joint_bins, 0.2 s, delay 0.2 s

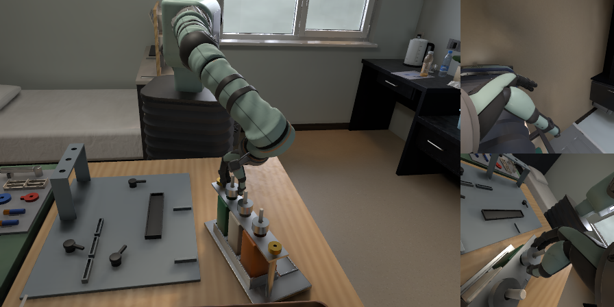R joints 35 89 -70 41 -103 132 -42, 206 -674 1039, 0 0 -100, -61 80 0, 30, tips 6 17 104, 21 59 105, 7 60 106. L joints -48 27 -19 103 98 -9 71, 145 240 812, 82 -57 -10, -7 -27 96, 81, tips 13 10 103, 18 -89 104, 3 -90 105. Torso joints 395. Base. Camera 246 -1308 1469, -7 88 -47, 99 10 4

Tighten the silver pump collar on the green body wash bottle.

128 128 128 128 128 128 128 125 131 129 128 128 128 128 127 128 127 128 128 128 128 128 128 128 255 128 128 128 128 128 128 128 128 128 128 128 128 128
